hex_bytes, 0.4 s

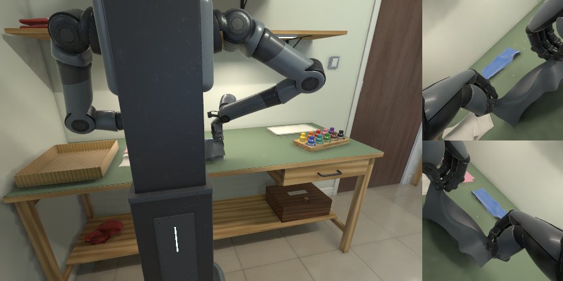R 24 378 1013, 2 100 -5, -34 5 94, 0, tips 19 38 121, 24 53 122, 6 48 124, -13 47 121. L -149 367 985, 1 100 -4, 7 -5 -100, 0, tips 17 -45 121, 25 -59 123, 6 -55 124, -13 -53 121. Base. Camera 489, -1 36 93, 100 2 0

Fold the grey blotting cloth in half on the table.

7B19A18D790C816801FFF8008008008008008008008008008008008007D562D8D56F57ED7F8FFF800800800800800800800800800800800800800800800
